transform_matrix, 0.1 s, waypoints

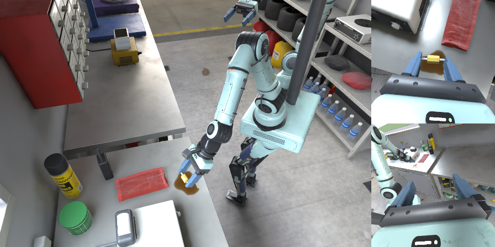R 273 -63 347, 16 92 -36, 97 -21 -9, 94. L 105 644 71, 28 44 -85, 83 -56 -1, 55. Camera -149 1052 844, 37 -59 -72, -85 -53 0
right matrix: 0.155 0.974 0.164 0.273 0.334 -0.208 0.919 -0.063 0.930 -0.088 -0.357 0.347; gripper: 0.094
left matrix: 0.481 0.829 0.285 0.105 0.705 -0.559 0.437 0.644 0.522 -0.010 -0.853 0.071; gripper: 0.055

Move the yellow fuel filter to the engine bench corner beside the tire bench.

right matrix: 0.155 0.974 0.165 0.273 0.333 -0.208 0.920 -0.063 0.930 -0.087 -0.357 0.347
left matrix: 0.487 0.827 0.282 0.148 0.716 -0.562 0.414 0.605 0.501 0.000 -0.865 0.072; gripper: 0.051
